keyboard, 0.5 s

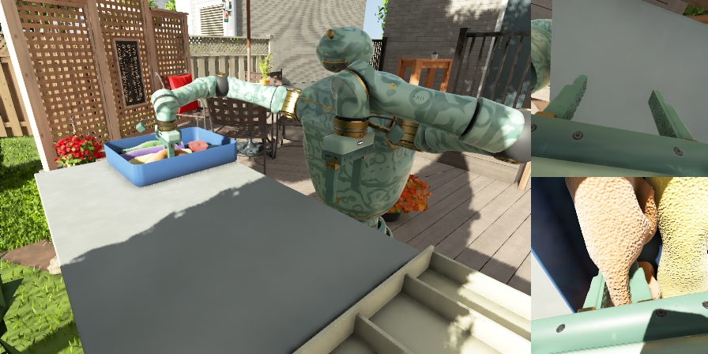R -344 382 1046, -7 99 8, -63 -11 77, 21. L 168 275 585, 1 100 -1, -74 0 -67, 80. Base. Camera 1232, 0 39 92, 100 -1 0

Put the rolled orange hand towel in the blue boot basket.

R> a4 f23 w5 x2
